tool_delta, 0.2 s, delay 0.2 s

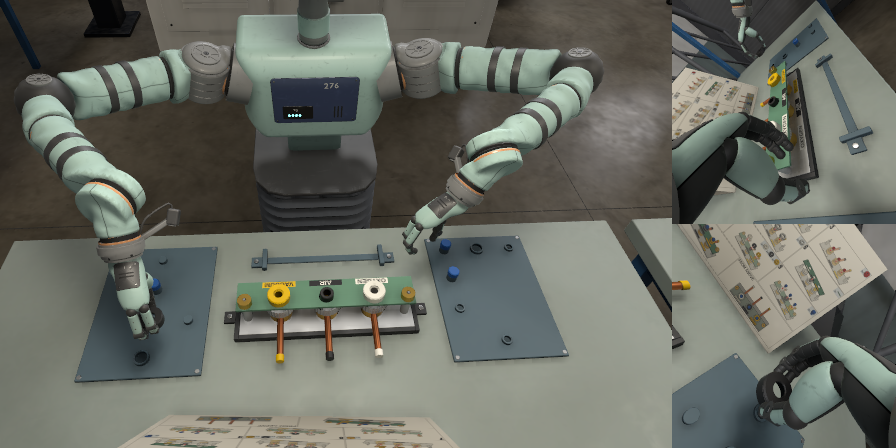R -284 664 375, -1 100 0, 21 0 -98, 32, tips 13 17 104, 20 61 105, 5 62 105. L 176 657 534, 0 100 -1, 87 0 50, 35, tips 13 -16 104, 20 -63 105, 5 -63 105. Base. Camera 771, 2 75 66, 100 -2 0

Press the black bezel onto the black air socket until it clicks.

R597497499500501500485t502529490i498486496m500486495 L518583518499501500501t500501500i500500500m500500500 B500500500
